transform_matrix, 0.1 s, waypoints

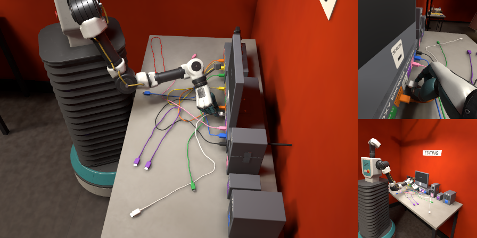R 473 -471 37, 50 -26 -83, -47 -88 0, 5, tips 15 34 124, 15 61 125, 7 45 63, -10 43 56, -22 42 51. Base. Camera 3 -1386 1089, 21 65 -73, 95 -30 0
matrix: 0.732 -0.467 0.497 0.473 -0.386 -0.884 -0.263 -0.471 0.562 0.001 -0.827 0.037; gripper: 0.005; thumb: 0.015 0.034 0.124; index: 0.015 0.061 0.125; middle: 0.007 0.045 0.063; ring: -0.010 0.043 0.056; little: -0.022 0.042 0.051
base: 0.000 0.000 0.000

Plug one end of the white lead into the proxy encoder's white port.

matrix: 0.732 -0.467 0.496 0.475 -0.387 -0.884 -0.262 -0.472 0.562 0.000 -0.827 0.037; gripper: 0.000; thumb: 0.020 0.058 0.114; index: 0.020 0.037 0.115; little: -0.021 0.041 0.052
base: 0.000 0.001 0.000
